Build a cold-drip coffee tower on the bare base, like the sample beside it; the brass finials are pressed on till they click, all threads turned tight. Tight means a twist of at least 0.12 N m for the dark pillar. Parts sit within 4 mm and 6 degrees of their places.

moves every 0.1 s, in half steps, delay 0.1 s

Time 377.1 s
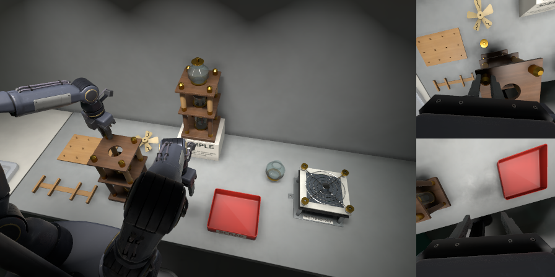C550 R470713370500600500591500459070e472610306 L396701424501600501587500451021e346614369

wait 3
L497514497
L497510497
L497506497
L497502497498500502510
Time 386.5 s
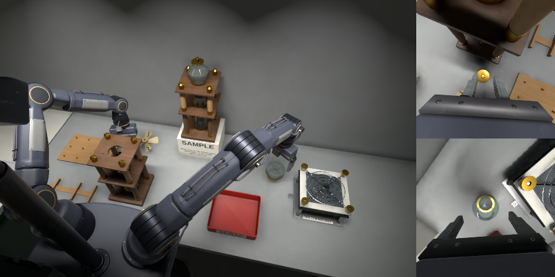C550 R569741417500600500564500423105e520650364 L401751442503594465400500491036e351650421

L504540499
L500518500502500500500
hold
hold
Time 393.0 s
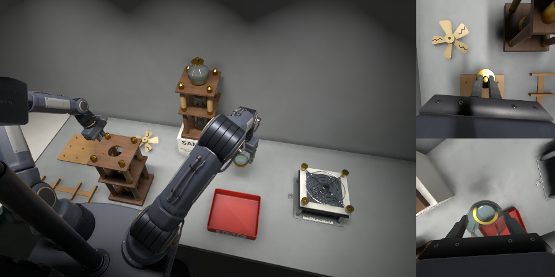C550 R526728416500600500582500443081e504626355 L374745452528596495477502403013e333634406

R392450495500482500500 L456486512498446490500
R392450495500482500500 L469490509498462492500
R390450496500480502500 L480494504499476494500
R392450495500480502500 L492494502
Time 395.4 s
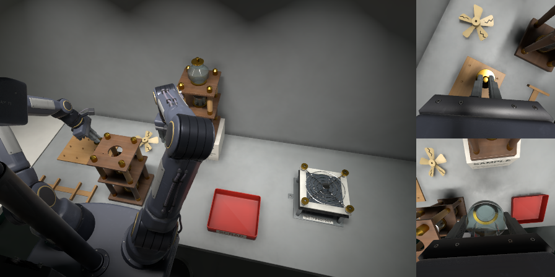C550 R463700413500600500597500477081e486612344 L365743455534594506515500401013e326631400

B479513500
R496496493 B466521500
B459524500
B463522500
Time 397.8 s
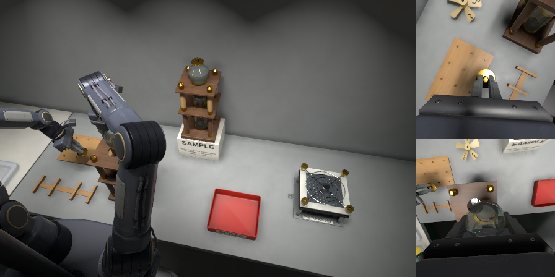C550 R413683405501600499597499477081e459613341 L350743439534594505515500401013e311631384

R468520505
R490512502
hold
hold
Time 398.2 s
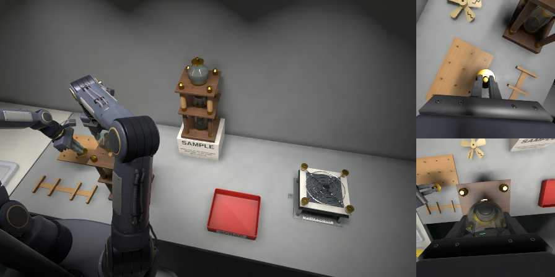C550 R406687407500600500597500477081e455615347 L350743439534594505515500401013e311631384

hold
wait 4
R502508498502500502500
R502520498
R502530498
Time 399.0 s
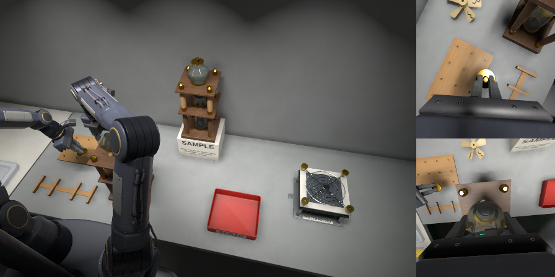C550 R406688407500600500597500477081e455615347 L350743439534594505515500401013e311631384

R500534498
R500530498
R502522498
R503514495
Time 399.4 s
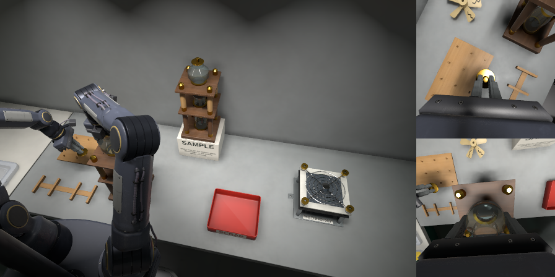C550 R406695407500600501597500478081e455615348 L350743439534594505515500401013e311631384

R502510498
R502504498
hold
hold
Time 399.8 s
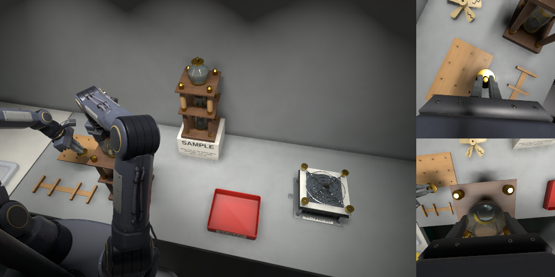C550 R406697407500600500597500477081e455616349 L350743439534594505515500401013e311631384

R502498498
hold
hold
hold
R502498498500500500519
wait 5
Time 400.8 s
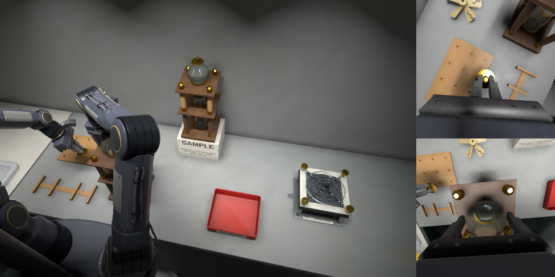C550 R406697407500600500597500477100e455616349 L350743439534594505515500401013e311631384

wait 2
R502482498 L510480492500496500500
R501462496 L523458485500492500500
R501430496 L539430475500486502500
R503406495 L549412471498482502500
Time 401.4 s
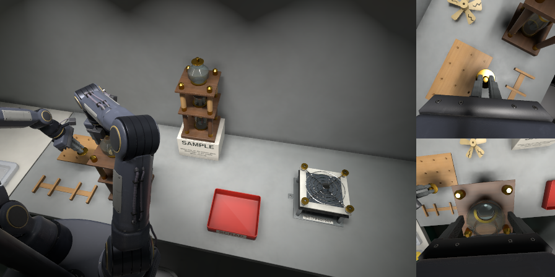C550 R406693407500600500597500477100e455615348 L352739438534594506517500402013e313629381

R503390495 L556402467498480502500
R508400492 L556402467498480502500
R536436478500502500500 L558400465500480502500
R569480458500506500500 L556402467500480500500
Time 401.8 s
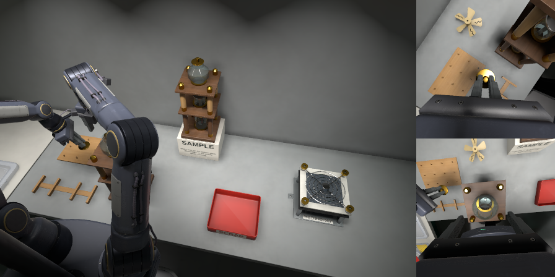C550 R407673406500600500597500477100e455613343 L362720432531595510531500405013e319617369

R591510447500508500500 L558400465500480500500
R592524445500508500500 L556402467500480500500
R589532447500508500500 L554402467500480500500
R589538449500508500500 L554402467500480500500
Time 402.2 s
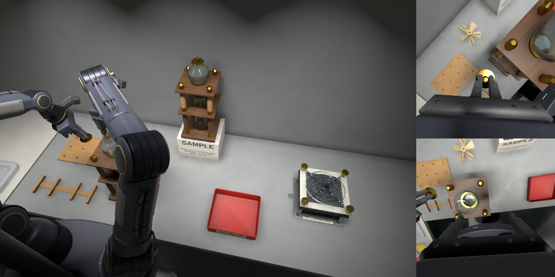C550 R423673397499600501596501473100e463610330 L374700425529595515544501410013e321611355

R587542450500508500500 L554402467500480500500
R585546448500508500500 L558406467500478500500
R583546449500508500500 L565424461500476498500
R585548450500508498500 L576444454502472498500
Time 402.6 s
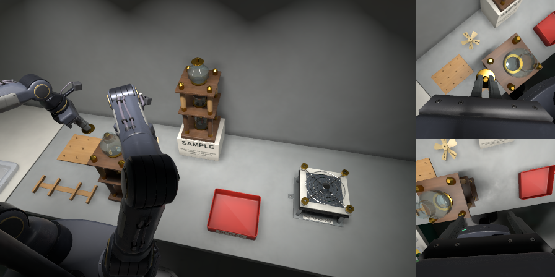C550 R441681387499600501595501467100e469609314 L385680419526595519557501418013e321609349

R585550450500508498500 L581470451502470498500
R581548451500508500500 L578488454502470498500
R576546454500508500500 L562498464502478498500
R567540459500506500500 L539498475502484498500
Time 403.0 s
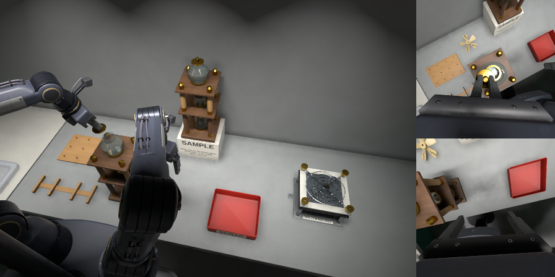C550 R458692378499600501593501462100e469609303 L401673410523594525572501431013e325608350

R547528471500504498500 L515498486
R527516482 L503498495
R512506489
L498500498
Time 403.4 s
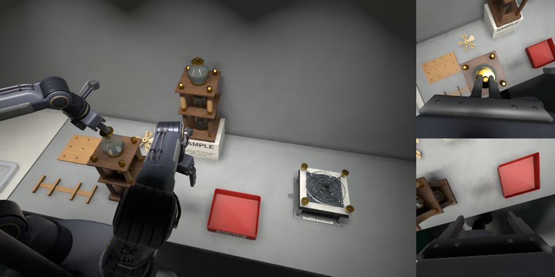C550 R469698372499600501591501459100e469610299 L407673407522594527577501436013e328608351

R500498498500502500500
hold
hold
hold
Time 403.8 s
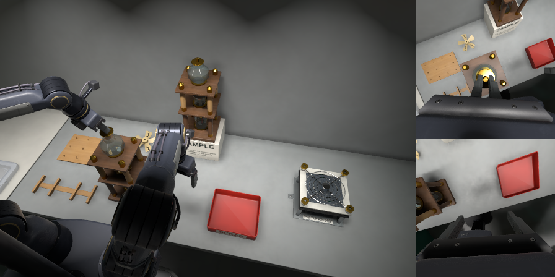C550 R470699371500600500591501458100e468610299 L407673407522594527577500436013e328608351

R496498499
L497498497
hold
hold
L498498498
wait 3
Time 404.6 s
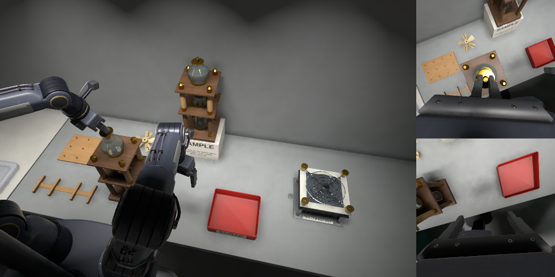C550 R470699371500600500591501458100e469610299 L406673407522594527577500436013e327608351

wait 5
L500510498
L500520498
L500524498
L497520497
L498514498
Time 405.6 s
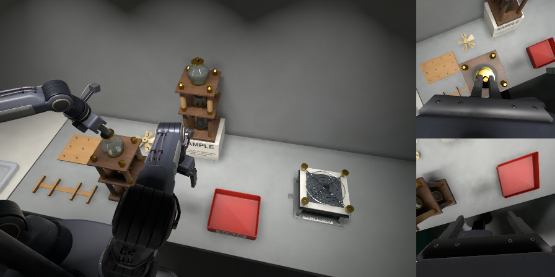C550 R470699371500600500591501458100e469610299 L407676407522594527577500436013e328608351

L498510498
hold
hold
L500502498498500500500
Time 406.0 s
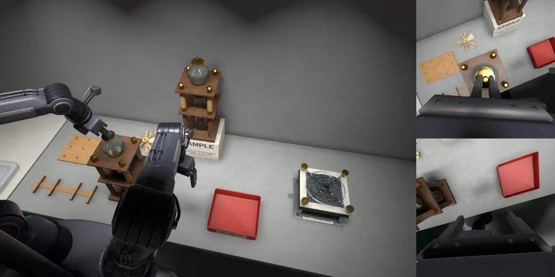C550 R470699371500600501591501458100e469610299 L407678407522594527577500436013e328608351

hold
hold
L500498498500500500500
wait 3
L498500498500500500517
hold
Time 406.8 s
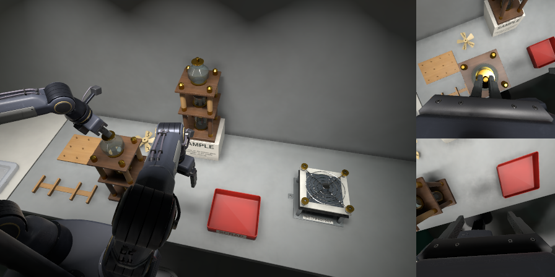C550 R470699371500600500591501458100e469610299 L407678407522594526577500436013e328608352

hold
hold
hold
hold
L499480496
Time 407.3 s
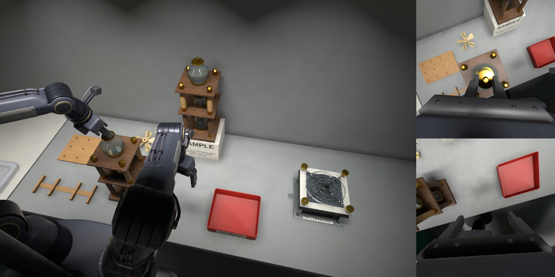C550 R470699371500600501591501458100e469610299 L407678407522594526577500436030e328608352

L499460496
L495438497
L484434500498496500500
L457468501494488499500
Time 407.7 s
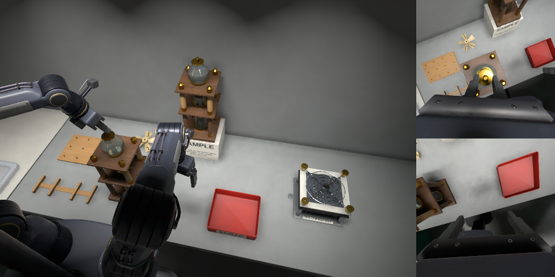C550 R470699371500600500591501458100e469610299 L406670407522594526577500436030e327608351

L430514505488478501500
L403538507484472502500
L395536509484470502500
L392536510484468503500
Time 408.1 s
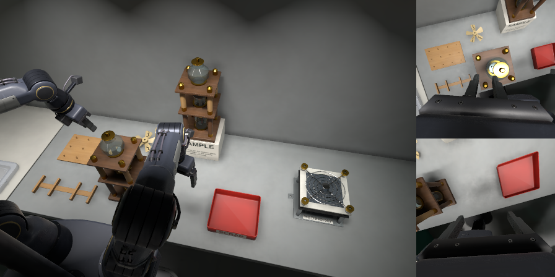C550 R470699371499600500591501458100e469610299 L391672408518596521586495450030e322608347

L395542509484468503500
L397546509484468503500
L393546509485468505500
L395544509487468507500
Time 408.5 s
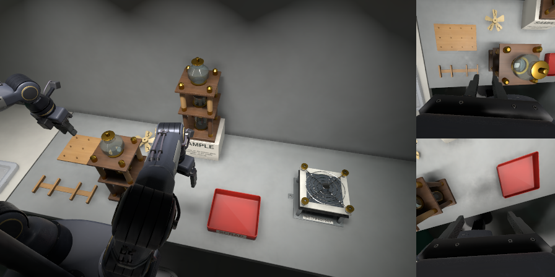C550 R470699371500600501591501458100e469610299 L369681411512598513596492472030e317609341

L397546509487468507500
L397546509487468507500
L397544509489468507500
L403542507490470508500
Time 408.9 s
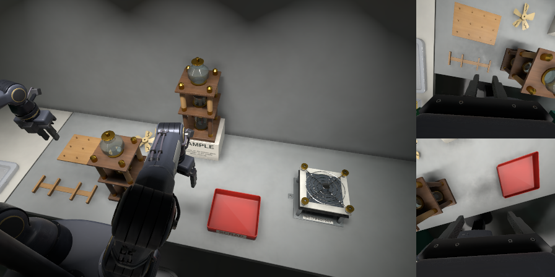C550 R470699371500600501591501458100e469610299 L348691413505600505600495495030e316609340

L417536506492474508500
L438528506493480506500
L460516503497488503500
L482506500498494502500
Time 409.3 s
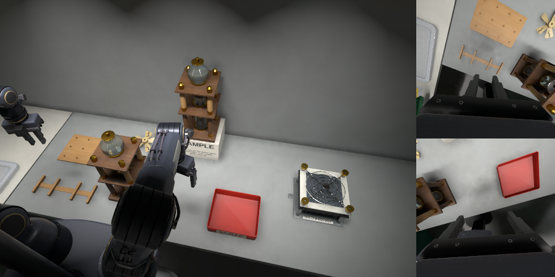C550 R469699371500600501591501458100e468610299 L332698414501600500599499512030e316610343

hold
hold
hold
hold
hold
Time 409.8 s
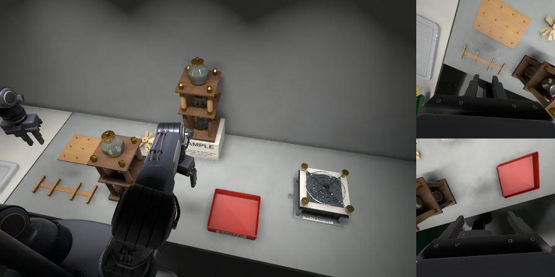C550 R469699371500600500591501458100e469610299 L331698414500600500599500513030e316610343

L502498498
hold
hold
hold
hold
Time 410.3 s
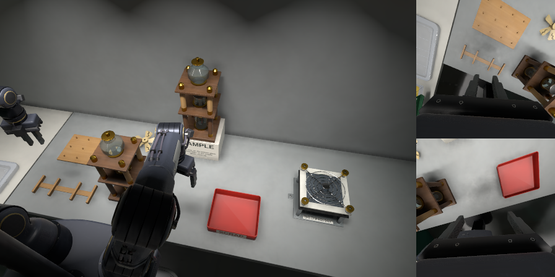C550 R469699371500600500591501458100e469610299 L331698414500600500599500513030e316610343

hold
hold
hold
hold
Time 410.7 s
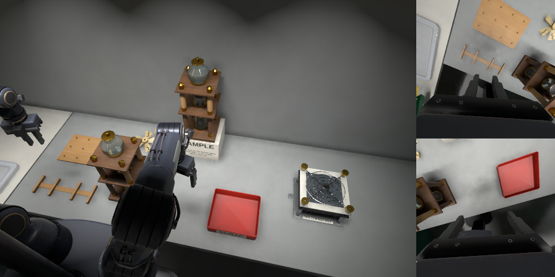C550 R469699371500600500591501458100e469610299 L331698414500600500599500513030e316610343

hold
hold
hold
hold
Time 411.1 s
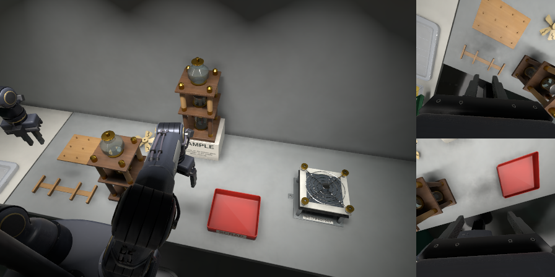C550 R469699371500600500591501458100e469610299 L331698414500600500599500513030e316610343

done
